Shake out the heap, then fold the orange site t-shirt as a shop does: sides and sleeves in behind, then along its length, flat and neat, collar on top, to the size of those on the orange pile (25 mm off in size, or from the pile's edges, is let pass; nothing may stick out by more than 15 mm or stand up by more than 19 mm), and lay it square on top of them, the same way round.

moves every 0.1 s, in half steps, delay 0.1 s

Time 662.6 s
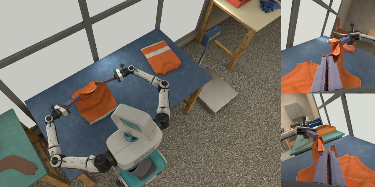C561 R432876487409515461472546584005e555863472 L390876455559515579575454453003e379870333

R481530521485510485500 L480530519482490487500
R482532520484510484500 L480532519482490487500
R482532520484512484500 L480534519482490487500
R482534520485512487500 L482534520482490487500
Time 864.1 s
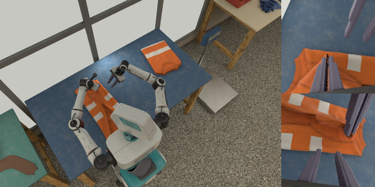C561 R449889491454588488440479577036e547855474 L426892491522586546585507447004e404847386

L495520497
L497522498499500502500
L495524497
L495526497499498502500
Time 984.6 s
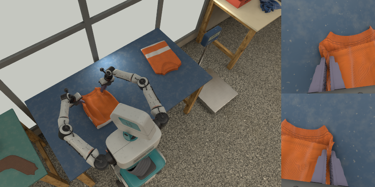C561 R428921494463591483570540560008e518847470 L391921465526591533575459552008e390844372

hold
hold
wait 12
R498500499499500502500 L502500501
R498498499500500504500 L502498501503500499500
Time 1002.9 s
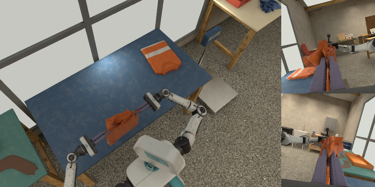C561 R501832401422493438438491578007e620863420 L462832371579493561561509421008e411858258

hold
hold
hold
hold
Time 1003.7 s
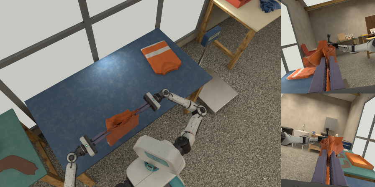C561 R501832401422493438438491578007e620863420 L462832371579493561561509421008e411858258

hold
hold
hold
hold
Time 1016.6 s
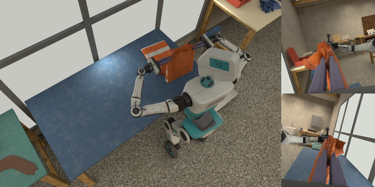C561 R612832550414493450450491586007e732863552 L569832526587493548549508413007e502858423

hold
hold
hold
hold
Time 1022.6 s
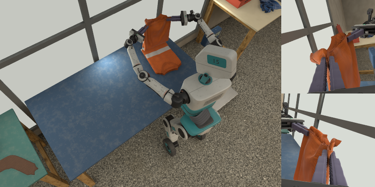C561 R567835631400507498497490599007e672849570 L525835608556507582582510443007e518848486

hold
hold
hold
hold
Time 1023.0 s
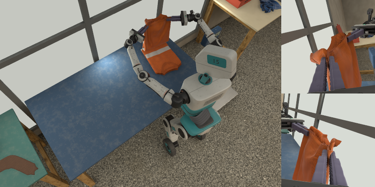C561 R567835631400507498497490599007e672849570 L525835608556507582582510443007e518848486

hold
hold
hold
R499498506500502500500 L497500505500498500500
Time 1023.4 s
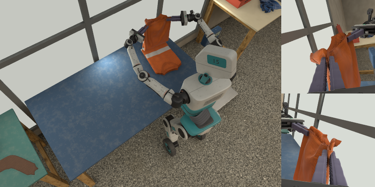C561 R567835631400507498497490599007e672849570 L525835608556507582582510443007e518848486

R496500511500504500500 L493500512500496500500
R492500514500504500500 L492500514500496500500
R491502516500506500500 L492500514500496500500
R490500513 L494500515502494501500
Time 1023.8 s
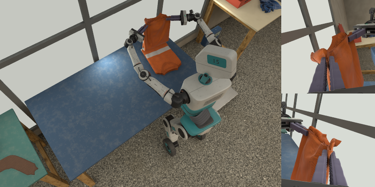C561 R566835634400507500500490599007e669847570 L523836611554507584583510445007e520847489

R494500515501506498500 L493500517502494501500
R492500514503508499500 L491502516501494498500
R494504515502508501500 L494500515501494498500
R494504515500506500500 L493504512500492500500
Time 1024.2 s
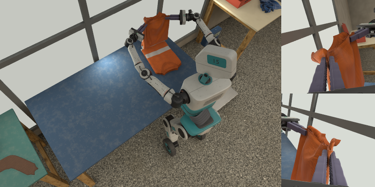C561 R565836637400507505504489599007e667847569 L522836614551506586585510449007e522846491

R493502512500506500500 L493504512500492500500
R495502509500508500500 L493504508500494500500
R497506510500508500500 L496504507500494500500
R501506507 L498506503500494500500
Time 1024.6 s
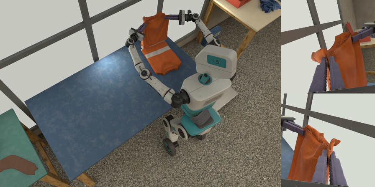C561 R564837640401507510509489599007e668848569 L521837616546507588588510453007e521847490

R499510502500502500500 L497508501
R501514498 L498512499
R501518498 L503518499
R502520497 L502520497500502500500
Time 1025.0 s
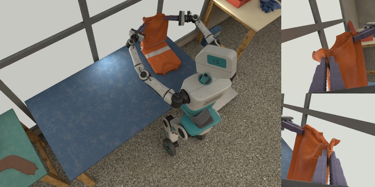C561 R564840639401507511510489599007e669850570 L521840616545507589588510454007e520850489

R503520495500498500500 L501520494
R506520494502496501500 L505520491502504501500
R506516490502494501500 L506518490502506501500
R508514486503492499500 L508514486501508503500
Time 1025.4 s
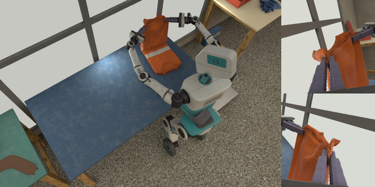C561 R564844638401507508507488599007e671853570 L522844615548506588587511452007e519853488

R511512481504490500500 L511512481503510504500
R514512476504490500500 L514512476503510504500
R515512474504490500500 L515512474503510504500
R516512472504490500500 L516510472503510504500
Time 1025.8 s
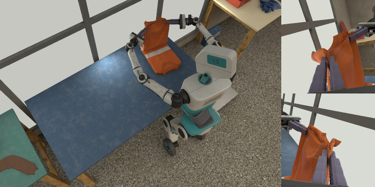C561 R567847633400507501499485599007e674856570 L524847610554506584583514446007e517855485

R516512472504490500500 L517512470503510504500
R516512472504490500500 L514512471503510504500e485504482
R516514472507490499500 L515514474503510506500e488504484
R516516472509490500500 L515514474505510507500
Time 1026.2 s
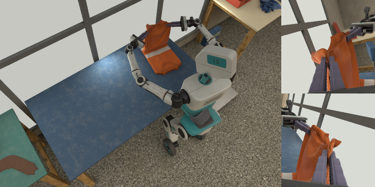C561 R570850627400507493492481598007e679860570 L528850604560507580578519440007e514857480

R515516474511490501500 L516518472504512509500
R513514473512490500500 L513516473506512510500
R515516474510490499500 L515516474507510508500
R516518475512490500500 L515518474507510508500
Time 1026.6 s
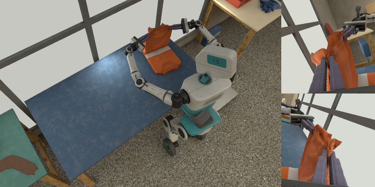C561 R574853621401508487485474595007e683863570 L531854598565508575572526435007e512860477

R515518474512488500500 L515518474506510510500
R514518476509488500500 L515518474504510509500
R514518476509490500500 L513518473505510507500
R514520476512490500500 L512520475507510508500
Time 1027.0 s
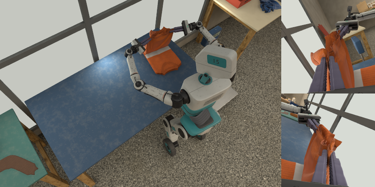C561 R577858616402509480478466592007e686865569 L534858592570509571565534432007e511863474

R514518476512490500500 L513518477507510508500
R513518477511492501500 L513518477507508508500
R513520477511494501500 L513520477507506508500
R513518477511494501500 L512518479507506508500
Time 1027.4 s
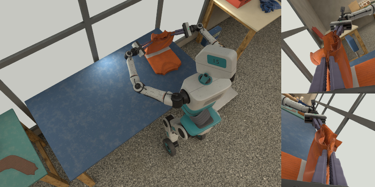C561 R580862610404511475473459587007e689868568 L536862587573510567558541430007e510866471

R512518479511492501500 L511518481507506508500
R513518482511492501500 L509520480507506508500
R511518481511494501500 L509518480507506508500
R510518483511494501500 L511518481505506507500
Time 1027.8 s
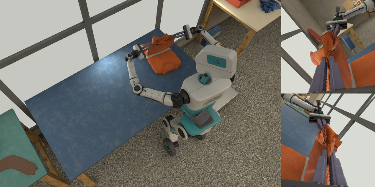C561 R582866606405512472469452582007e692871567 L539866583576512564552548430007e509868468

R510518483511494501500e515502497 L510516483505506507500
R509518484508496502500e516506495 L509518484506506506500
R508516486508496502500 L509518484506506506500
R508516486509494500500 L508516486506504506500
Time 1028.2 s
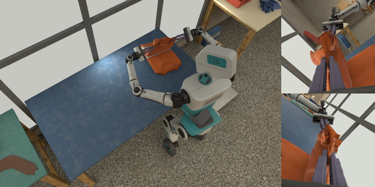C561 R584870603406513469467446578007e695873566 L541870579578513562547554430007e508870465

R510516487507494499500 L508514486504504505500
R507514488506496501500 L507514488503504506500
R506512490506498501500 L504512489504504505500
R504506493504498500500
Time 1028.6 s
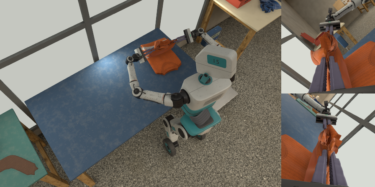C561 R586873600407514467465442574007e697874566 L542873576579514560543558431007e508872463

L501502498
hold
L500500500499500502500
hold
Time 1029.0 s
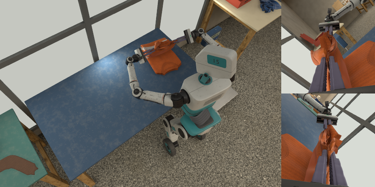C561 R586873600407514467465441573007e697874566 L542873576579514560542558431007e508872463

hold
hold
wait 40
R503506495503500502500 L503506495503500502500
R505512491505498503500 L505510491505502503500
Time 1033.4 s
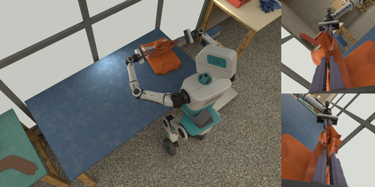C561 R586874599407514467465441573007e698875565 L542874576579514560542559431007e508872463

R506514490506496501500 L506514490504502505500
R506514490508496502500 L507516488506502506500
R508518486508496502500 L506518485506504506500
R509518484508496502500 L506518485506504506500
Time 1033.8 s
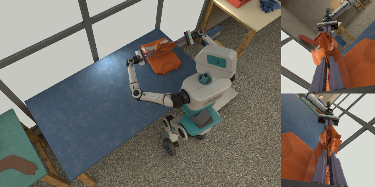C561 R587877597407514465464437569007e699877564 L544877573579514559538563433007e508874460

R509518484511496501500 L508518486508504507500
R509522484511496501500 L509522484507504508500
R509522484511496501500 L507522483507504508500
R509522484511496501500 L508522482509504508500
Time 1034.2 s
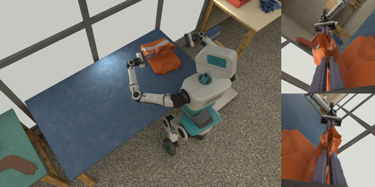C561 R589882593408516464463431563007e702879563 L545882570580516558533569435007e508876457

R509522484511494504500 L508522482509506508500
R511524485511494504500 L510522483509506509500
R509524484512496502500 L509524484509504509500
R510522483515496502500 L509524484509504509500e497502485
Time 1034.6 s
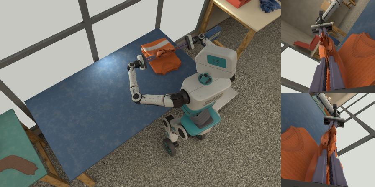C561 R591887590409517462463425555007e704881561 L547887566581517556526575439007e508879454

R510524483514496503500 L510524483510504510500
R510524483514494503500 L508522482510504510500
R511524485514494503500 L507524483510504510500
R511522485514496503500 L509524484510504510500
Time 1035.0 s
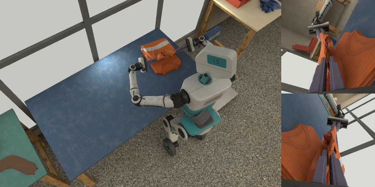C561 R593892586410519461463419545007e707883559 L549892562581519555518581445007e507880451

R509522484515496502500 L509522484510504510500
R508520486515496502500 L506520485509504512500
R507520488514496503500 L505520487509504512500
R506520490514496503500 L507518488509504509500
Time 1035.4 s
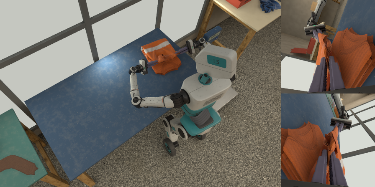C561 R595897583410522461464414535007e709885557 L551897559581522554510587451007e508881448

R506518490512496502500 L506516490509504509500
R506514490512496502500 L505516491509504509500
R507514492512496502500 L504514493509504508500
R506514494512498502500 L504512493509504508500
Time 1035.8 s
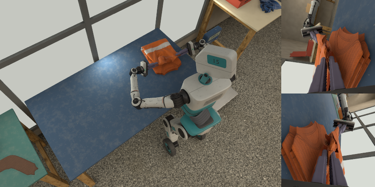C561 R596900581411524461465410526007e711886556 L552900557581523554503590457007e508883446

R503512495510498503500 L503512495508502507500
R503510495510498503500 L503512495505502507500
R503510495510496503500 L503510495505502507500
R502508497509496500500 L502508497506502506500
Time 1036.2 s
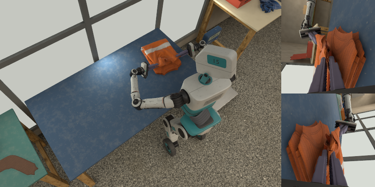C561 R597903580411525461466408518007e712887555 L553903556581525553497592461007e508883445

R500506496506498501500 L502506497506502506500
R500504496506498501500 L502506497504502505500
R503504499504500500500
L500502500502500501500
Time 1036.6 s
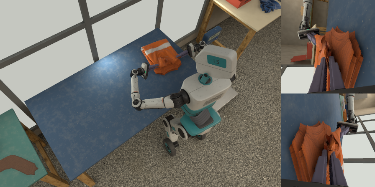C561 R597904579412526461467407514007e712887554 L553904555581526553494593464007e508884445

R500500500
hold
hold
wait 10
R501504498503498502500 L499502497502502501500
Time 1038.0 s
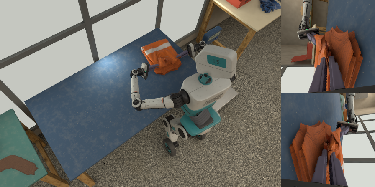C561 R597904579411526461466407514007e712887554 L553904555581526554494593465007e508884445

R502508497507498504500 L500506496505502503500
R502510497509498505500 L502510497506502506500
R503510495510498503500 L503512495508502507500
R503512495510496503500e505498498 L503510495510504506500
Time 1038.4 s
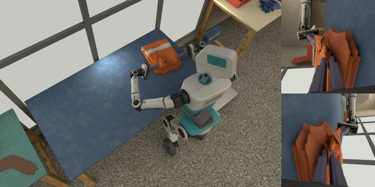C561 R597906578411526462469405508007e713889553 L553906554581526553490595469007e509885444

R503512495511496504500 L500510496509504505500
R502510497509498505500 L502510497506502506500
R502508497505498503511 L502508497504502505510
R501504498503498502500
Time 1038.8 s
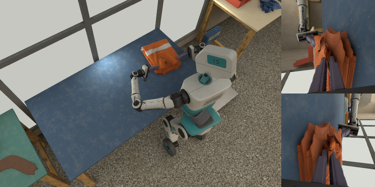C561 R598908577411525461472404502007e713889553 L554908553581526553486596475007e509886443

L500502500502500501500
hold
hold
hold
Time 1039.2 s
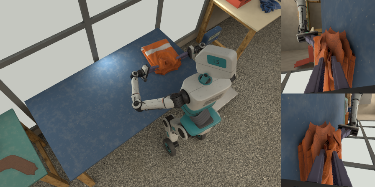C561 R598908577411525461472404501018e713889553 L554908553581526553485596476017e509886443

R501502498500500500510 L500500500500500500510
R498498499 L500498500
R500502500499500497511 L500500500498500499511
R498496499 L500496500
